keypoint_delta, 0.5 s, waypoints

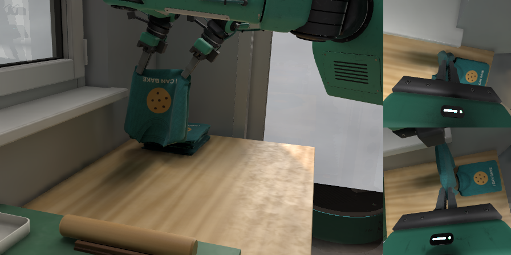R -10 169 1266, -54 82 16, 28 0 96, 5. L -155 166 1308, -38 92 11, 28 0 96, 7. Base. Camera 1219, 1 26 97, 100 -4 0

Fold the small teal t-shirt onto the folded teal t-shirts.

R489500442502500505499500495 L486500430499501495502501504 B518500453
